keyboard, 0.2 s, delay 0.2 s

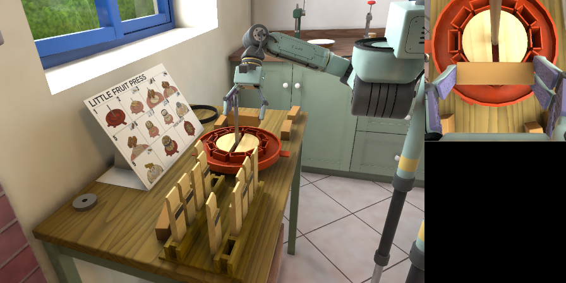R 72 361 866, -22 84 -49, -92 0 40, 98. Base. Camera 1259, -3 46 89, 100 7 0

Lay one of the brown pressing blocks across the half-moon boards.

> a3 f4 s8 x9
